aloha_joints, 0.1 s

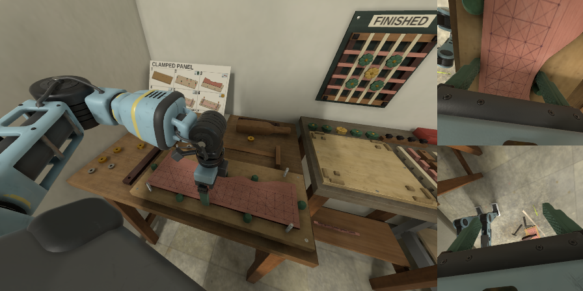R joints 157 83 -104 124 104 -103 42, 379 -399 955, 0 1 -100, 1 -100 -1, 110. L joints 131 46 -102 123 -88 82 -2, 432 182 835, 0 0 -100, 98 21 0, 100. Torso joints 320. Base. Head 29 41. Camera 216 40 1228, 66 36 -66, 48 -88 0
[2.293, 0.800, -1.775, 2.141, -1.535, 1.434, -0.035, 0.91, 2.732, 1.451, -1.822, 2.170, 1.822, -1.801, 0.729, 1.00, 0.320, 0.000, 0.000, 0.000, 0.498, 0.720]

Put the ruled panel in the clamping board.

[2.292, 0.800, -1.775, 2.141, -1.535, 1.434, -0.035, 1.00, 2.732, 1.451, -1.822, 2.170, 1.822, -1.801, 0.729, 1.00, 0.320, 0.000, 0.000, 0.000, 0.498, 0.720]
